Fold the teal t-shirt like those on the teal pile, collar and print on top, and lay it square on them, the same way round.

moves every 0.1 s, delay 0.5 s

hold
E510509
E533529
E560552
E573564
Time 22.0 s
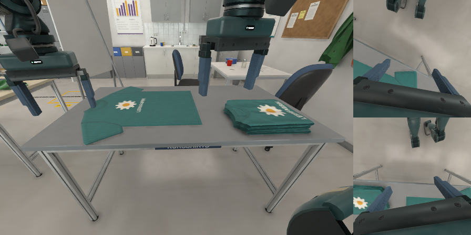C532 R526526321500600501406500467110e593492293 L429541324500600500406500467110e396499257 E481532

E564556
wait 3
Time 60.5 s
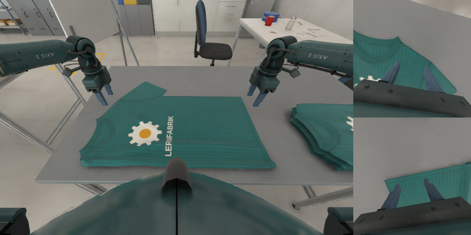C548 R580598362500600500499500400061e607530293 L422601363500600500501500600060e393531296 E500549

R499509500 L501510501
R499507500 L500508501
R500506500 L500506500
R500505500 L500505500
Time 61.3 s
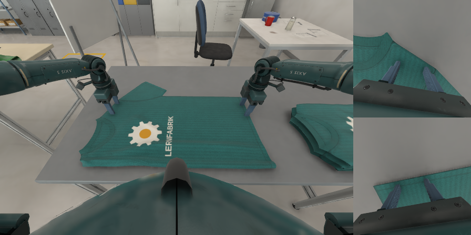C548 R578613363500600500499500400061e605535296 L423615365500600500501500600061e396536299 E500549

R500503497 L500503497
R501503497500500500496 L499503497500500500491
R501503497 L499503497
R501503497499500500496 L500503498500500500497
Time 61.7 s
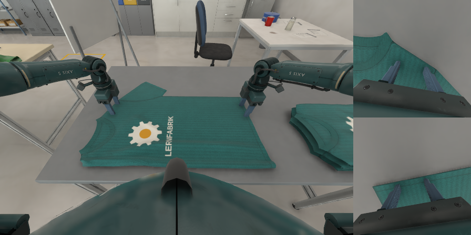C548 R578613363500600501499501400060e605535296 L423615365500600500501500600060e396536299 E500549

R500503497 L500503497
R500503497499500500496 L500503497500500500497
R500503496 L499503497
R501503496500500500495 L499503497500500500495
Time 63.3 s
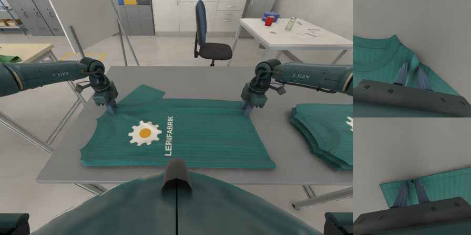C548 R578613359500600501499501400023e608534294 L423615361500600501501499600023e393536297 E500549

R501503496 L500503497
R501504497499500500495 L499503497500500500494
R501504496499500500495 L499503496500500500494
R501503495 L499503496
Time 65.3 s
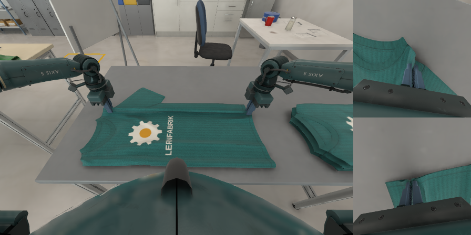C548 R578606354500600500499500400005e612531289 L423608356500600500501500600004e389532292 E500549

R500478488 L499478488
R500478487e506489490 L499478487e493488489
R499478486 L500477486
R500478485 L500477485
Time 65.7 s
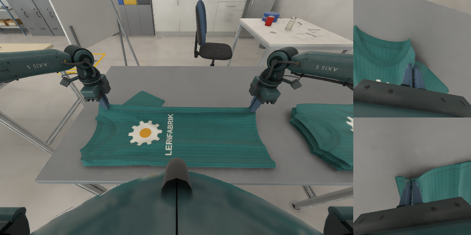C548 R578598350500600500499500400005e615528285 L423600352500600500501500600004e385528289 E500549

R500478484 L499478484
R500477484 L499478483
R499478483 L500478482
R499478482 L500479481
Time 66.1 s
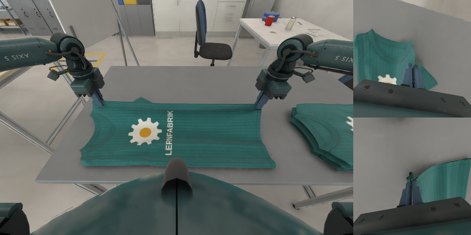C548 R578588345500600501499501400005e618524281 L423590347500600500501500600004e382523284 E500549

R500479481 L499479480
R500480480 L499480480
R500481479 L500481480
R500481479 L500482479
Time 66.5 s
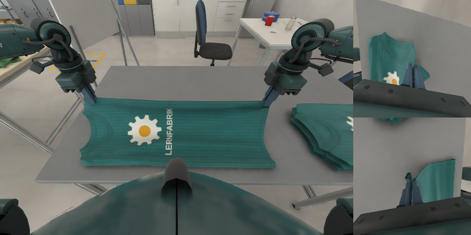C548 R578578337500600501499501400005e621521275 L423580340500600500501500600004e379521279 E500549

R500482479 L499482479
R500484479 L499483478
R499484479 L499485478
R499485478 L499486478
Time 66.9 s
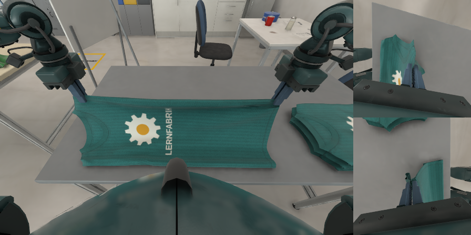C548 R578569329500600501499501400005e624520269 L423571331500600500501500600004e375520273 E500549

R500487478 L500487478
R500488479 L500488479
R500490479 L500490479e495500487
R500491480 L499492480500500501500e495498486
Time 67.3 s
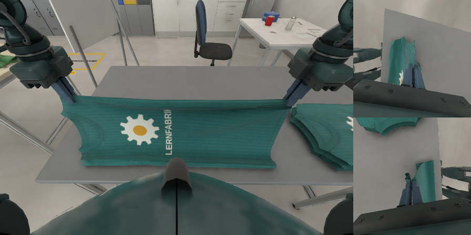C548 R578562320500600501499501400005e627521263 L422564322500600500501500600004e372519267 E500549

R500493481 L499493480e496500488
R500494481 L499494481
R499494482 L500495483
R500495484 L500495484
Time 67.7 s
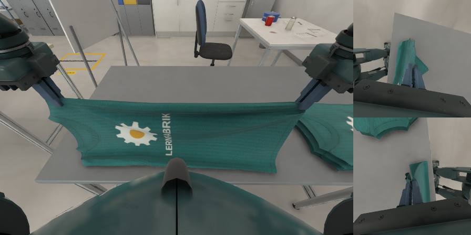C548 R578557310500600501499501400005e629522258 L422559312500600500501500600004e370520261 E500549

R500496486 L500496485
R500497487 L499497487
R500498492 L499499493
L500499498
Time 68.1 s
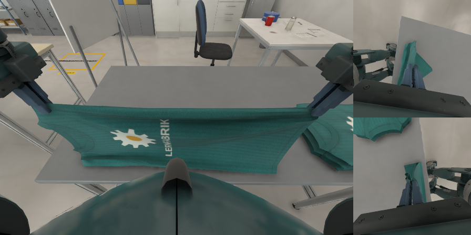C548 R578554302500600501499501400005e630523253 L422556304500600500501500600004e368521256 E500549

L500500500
L500500500
hold
hold
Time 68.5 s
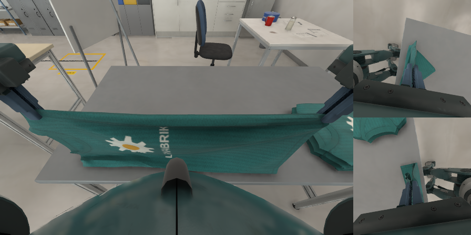C548 R578553297500600501499501400005e631525251 L422555299500600500501500600004e367522253 E500549

hold
hold
hold
hold
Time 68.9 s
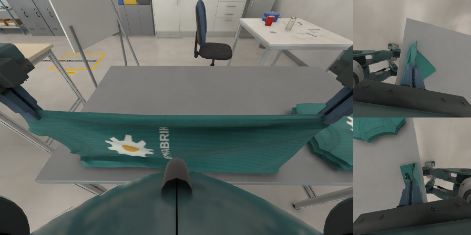C548 R578553297500600500499500400005e631525251 L422555299500600500501500600004e367522253 E500549

hold
hold
hold
hold
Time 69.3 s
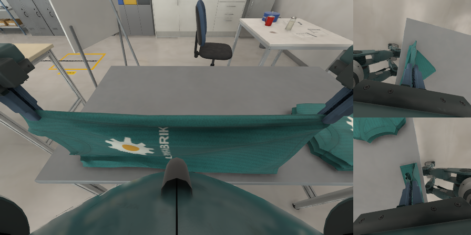C548 R578553297500600500499500400005e631525251 L422555299500600500501500600004e367522253 E500549

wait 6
R500504500499500500500 L500504500
R500509501498500500500 L500508501499500500500
R500511502498500500500 L500511503498500500500
R500511503498500500500 L500511504498500500500
R500511506497500500500e499496503 L500511507497500500500
R501511510496500500500 L500510510497500500500
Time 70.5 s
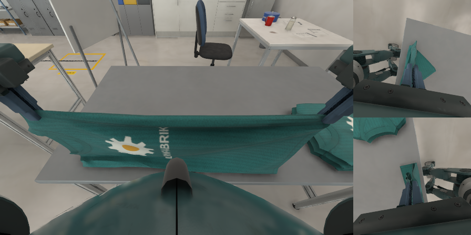C548 R578553297500600500499500400005e631525251 L422555299500600500501500600004e367522253 E500549

R501509513496500500500 L500509513497500500500
R500508514496500500500 L500508514496501500500
R500506516497500500500 L500506516496500500500
R501506518497500500500 L500505518497500500500
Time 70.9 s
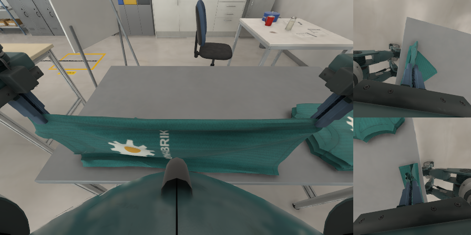C548 R577558299500600496499496400005e631525252 L422560301500600496501504600004e367523255 E500549

R501506518496500500500 L501506518497500500500
R501508517496500500500 L501508517496500500500
R500510516496500500500 L500510517496500500500
R500511516496500499500 L500511516496500500500
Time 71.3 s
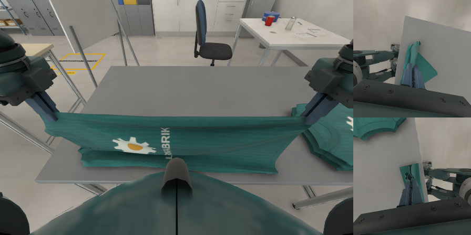C548 R578562305500600490499490400005e629522257 L422564307500600490501510600004e369521260 E500549

R501513515496500499500 L500513515495500500500
R501514514496500500500 L500514514495500500500
R501515513496500500500 L500514514496500500500e509498515
R500514513496500500500 L500514513496500500500
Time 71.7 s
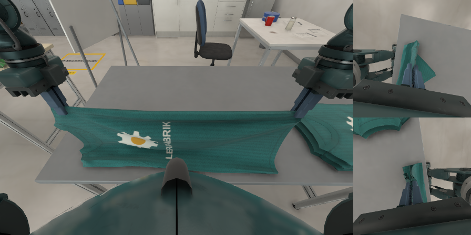C548 R578565312499599484499484401005e626521264 L422567314500599485501515599004e372520267 E500549

R500514512496500500500 L500514512496500500500
R500514511496500500500 L500515511496500500500
R501514510497500500500 L500514511497500500500
R501514510497500500500 L501513510497500500500
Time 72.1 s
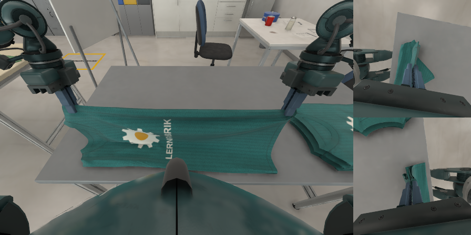C548 R578571318500598478499478402005e623520270 L422573321500597478501522597004e376520274 E500549

R501513509497500500500 L500513509497500500500
R500513508497500500500 L500513508497500500500
R500512507 L500512507497500500500
R500511506498500500500 L500511506
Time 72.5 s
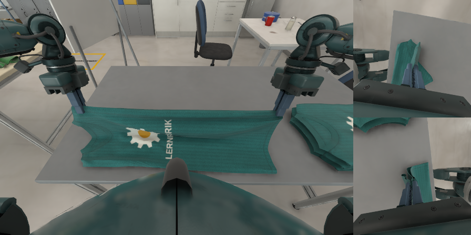C548 R578577323500596472499472404005e620521276 L422579326500596472501528596004e379521279 E500549

R500510506 L500510505498500500500
R500509505498500499500e495500506 L500509505
Re496497504
hold
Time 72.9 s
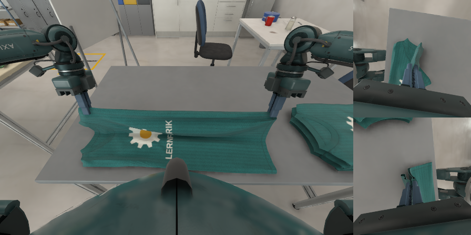C548 R578583327499595468499468405005e618523280 L423585329500595468501532595004e382523284 E500549

hold
hold
L500500500499500500500
hold
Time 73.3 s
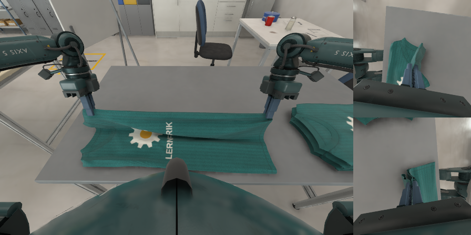C548 R578586329500594466499466406005e615523283 L423588331500594466501534594004e384524286 E500549

hold
hold
hold
hold
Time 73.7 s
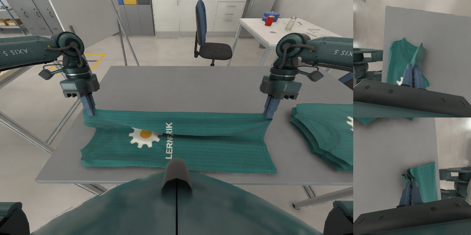C548 R578586329500594466499466406005e615523283 L423588331500594466501534594004e384524286 E500549

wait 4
R500505500499500500500 L500505501499500500500
R500510501 L500509501498500500500
R500513502498500500500 L500513502
R500513503498500500500 L500514503498500500500
R500514505 L500514505
R501514507 L500514507
R501513510 L500513511
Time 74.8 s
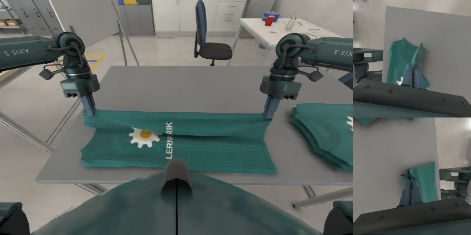C548 R578588329500594465499465406005e615524284 L423590331500594465501535594004e384525287 E500549

R500511514 L500511514
R500509516 L500509515
R501508516 L500508515
R501506515 L500506515
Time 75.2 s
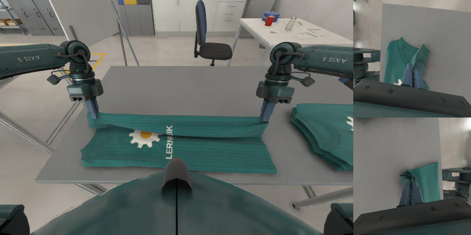C548 R578593331500593463499463407005e613526287 L423595333500593463501537593004e386527290 E500549

R500505514 L500505514
R500503513 L500503513
R500502511 L500502511
hold
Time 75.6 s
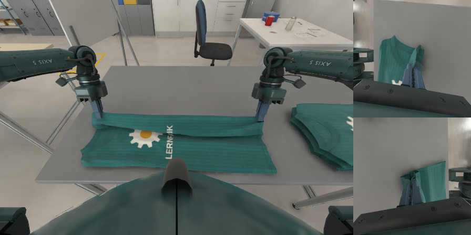C548 R578598337500593463499463407005e609529291 L423600339500593463501537593004e391530294 E500549

R500500502
L500500500
hold
hold
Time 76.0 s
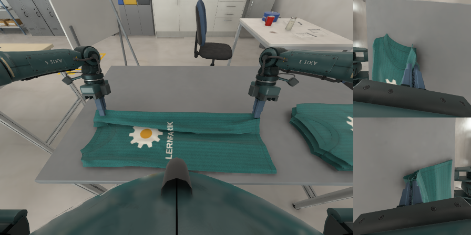C548 R578600342500593463499463407005e605530295 L423602345500593463501537593004e395531298 E500549

hold
hold
hold
L500500501
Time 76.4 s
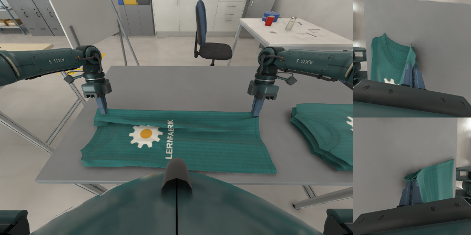C548 R578600343500593463499463407005e604530296 L423602346500593463501537593004e396532298 E500549

R500501504 L500501504
R501502508 L500502507
R500504511 L500504510
R500505512 L500505512
R500506513 L500507513
R501507514 L500508513
R501509513 L500509513
R501509512 L500509512
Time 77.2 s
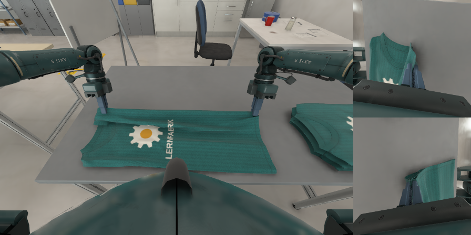C548 R578601346500593463499463407005e602531298 L423603348500593463501537593004e398533300 E500549

R500510510 L500510510
R500510509 L500510509
R500509508 L500510508
R500508506 L500508506
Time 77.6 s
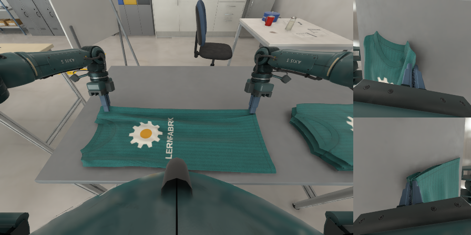C548 R578604351499593463499463407005e596534302 L423606353500593463501537593004e404536304 E500549

R500505503 L500505503
R501502501
hold
hold
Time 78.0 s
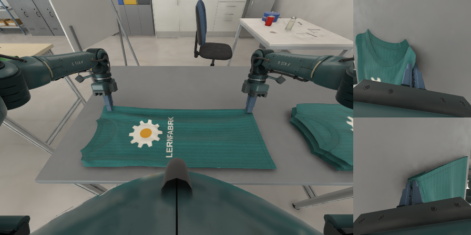C548 R578608355499593463499463407005e591538305 L423610358500593463501537593004e410540307 E500549

hold
hold
hold
R500500500500500500517 L500500500499500500518
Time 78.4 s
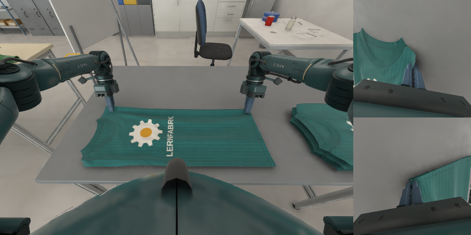C548 R578610357499593463499463407005e590539305 L423612359500593463501537593004e412541307 E500549

L500499500
R500499500
hold
R500499500500500500525 L500499500500500500524
R501497501 L499497501
R503492502500500500535 L498493502501500500535
R504485502502500500500 L496485502502500500500
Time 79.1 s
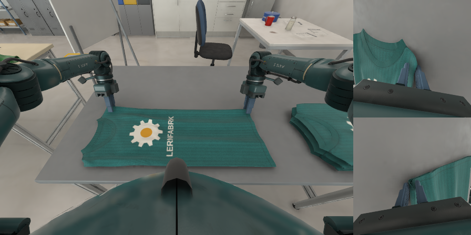C548 R578609357499593463499463407022e590539305 L423611359500593463501537593022e412541307 E500549

R506478502505500500526 L493477503505500500526
R506473500508500500500 L493472501508500500500
R504471496509500500500 L496470496510500500500e470471483
R502478495507500500500 L498478495507500500500e478478485
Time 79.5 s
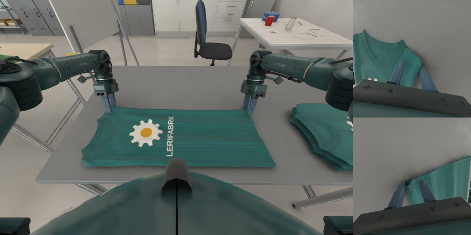C548 R579608357499593463499463407049e590538305 L422610359500593463501537593049e412540307 E500549

L499490497
hold
hold
hold
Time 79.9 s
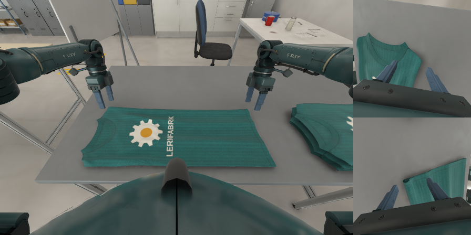C548 R581597357500596473499473404075e599530300 L420599359500596473501527596075e402531302 E500549

R500497500e499494500 L500497500e500497499
R500491500e499488500 L500491500e499491499
R500483500e500482500 L500484500e499484499
R500477500e500478500 L500477500e499478499
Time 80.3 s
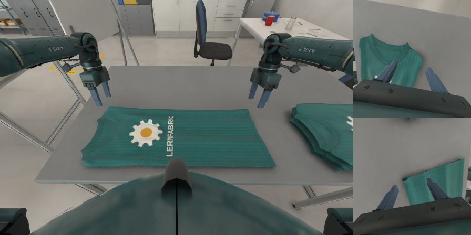C548 R581594356500597475499475403075e601528298 L420596359500597475501525597075e400529301 E500549

R500472500e500475499 L500472500e499474499
R500472500e500475499 L500472500e499474499
R500475500e500476500 L500476500e499476499
R500478500e500477500 L500478500e500477500
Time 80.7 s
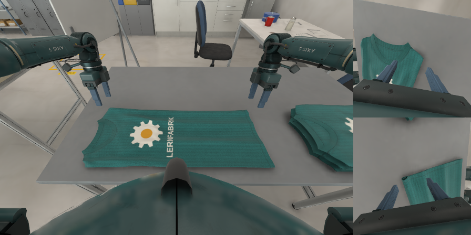C548 R581594356500597475499475403075e601528298 L420596359500597475501525597075e400529301 E500549

R500478500e500477500 L500478500e500477500
R500479500e500477500 L501479500e500478500
R500483500e500479500 L501483500e500480500
R500491500 L500491500e500489500
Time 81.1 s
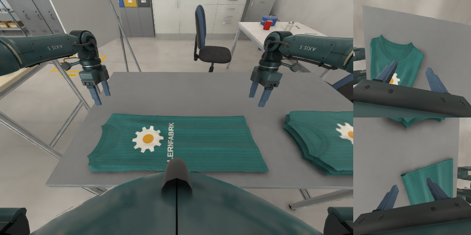C548 R581593356500597475499475403075e601527298 L420595359500597475501525597075e400528301 E500549

Le500497500
hold
hold
R500499500
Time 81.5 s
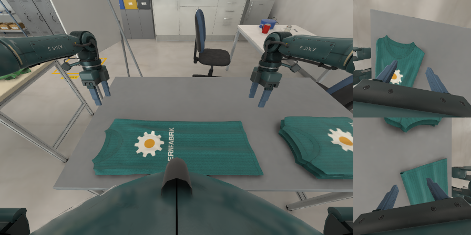C548 R581594356500597475499475403075e601528298 L420596358500597475501525597075e400529301 E500549

hold
R496500501501498500500 L502500495501502499500
R490500501501495501500 L505500487501505499500
R485500500501492501500 L507500480501508499500
R483501500501491501500 L508500477501509499500
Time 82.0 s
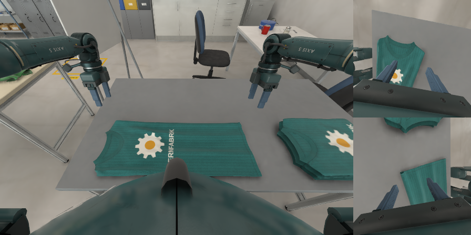C548 R581595356500597475499475403075e601528298 L420596358500597475501525597075e400529301 E500549

R481502501501490501500 L509501475501510499500
R479502501501489501500 L511501473502511499500
R478503501502488502500 L513502472502512499500
R477503501502487502500 L515503471501513498500
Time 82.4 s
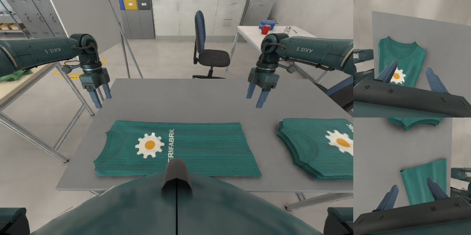C548 R578595357500597476506476403075e600528299 L422597354499597476508524597075e396528298 E500549

R475504501501487502500 L516503471501513498500
R474504501501486502500 L518503471501514498500e492496491
R473504501502485502500 L519504472502515498500
R473504501502485502500 L521504472502515498500
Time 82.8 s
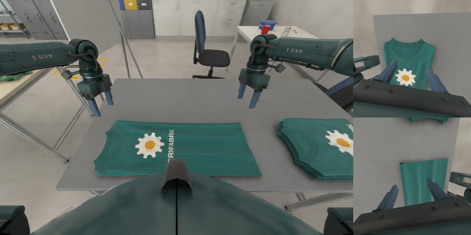C548 R569596357502598479522479405075e597528301 L426597342497598479524521595075e389526292 E500549

R472505502502485502500 L522505474502515498500
R472506502502485502500 L523505477501515498500
R472506501502484502500 L525506479501516498500
R471506501502484502500 L526506482502516498500
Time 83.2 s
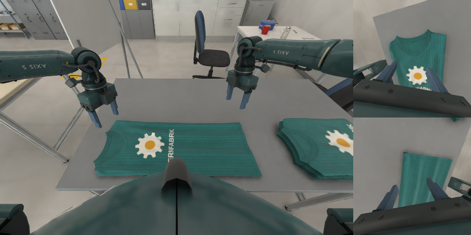C548 R558597357504598481542482411075e593528303 L434599330496598482544518588075e385525288 E500549

R471506501503484502500 L527506483502516498500
R471507501503484502500 L528507484502516498497
R471508500502484502500 L530508485502516498500
R472508499502484502500e483502506 L531508486502516498500e520500517
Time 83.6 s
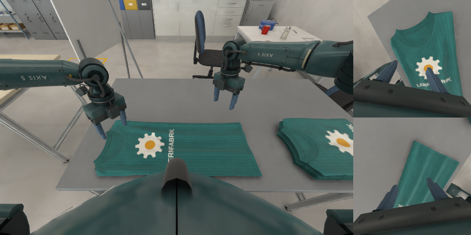C548 R546599358505599485562485423075e587530306 L444601319495599486563514576075e386526289 E500549

R473509499502485502500e484502505 L532509487502516498500e523500518
R473509498502485503500 L533510488502515498500
R473510498502485502500 L533510489502515498500
R474510498502485502497 L533510491502515497500
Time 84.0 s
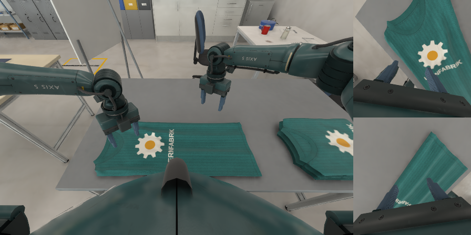C548 R533603358505599490579490439075e580531309 L456604312495599490580510559072e391527294 E500549

R475510498502486502500 L533510491501514498500
R476510498502487502500 L532510492501513498500
R478509498501487502500 L531510494502512498500
R479509497501488502500 L530510496502512498500
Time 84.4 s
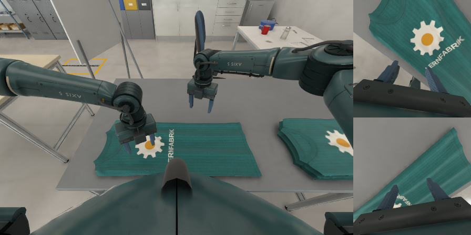C548 R521607357504600494591494459075e573533311 L470608307495600495592506539072e402528302 E500549

R481509497502489502500 L529509497501511498500e528505509
R482508498502490501500 L527508497501510498500
R484508498501491501500 L525508498501509499500
R485507498501491501500 L522508499501508499500
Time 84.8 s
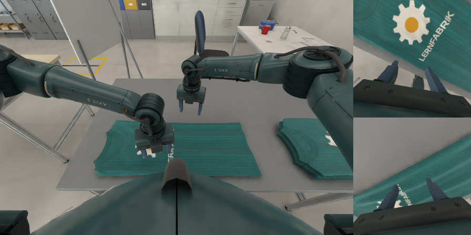C548 R511611356503600497598497478072e566536312 L484613304497600497598503520072e415532308 E500549

R491505499501494501500 L515505500501506499500
R496502499 L507502500
hold
hold
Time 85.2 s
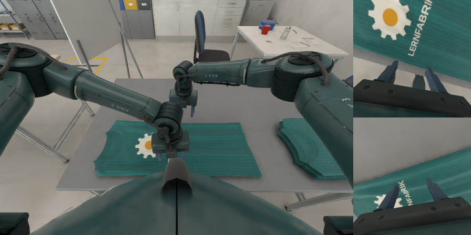C548 R503615355501600499600499493072e561539313 L496617303499600499600501504072e427535312 E500549

L499501500
R500505500 L500505500
R499512500 L500511499
R498520499 L501519499
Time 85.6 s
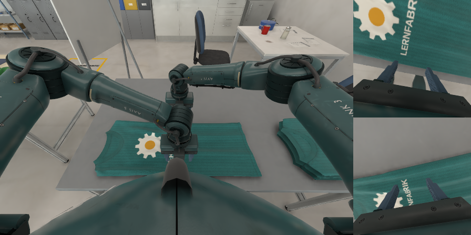C548 R500616355500600500600500499072e560540313 L500618303500600500600500499072e431536312 E500549

R498525499 L501526499
R498528499 L501529499
R498528499 L501528499
R498523499 L501522499
R498516499 L501515500
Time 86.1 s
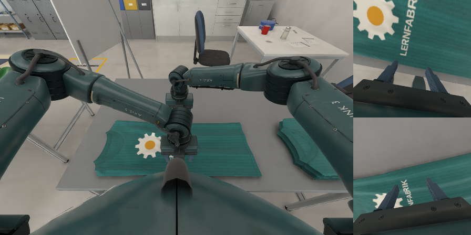C548 R500619355500600500600500499072e559543313 L500621303500600500600500499072e431539313 E500549

R499510500 L501511500
R500508500 L500509500
R500507500 L499507500
R500506500 L500505500
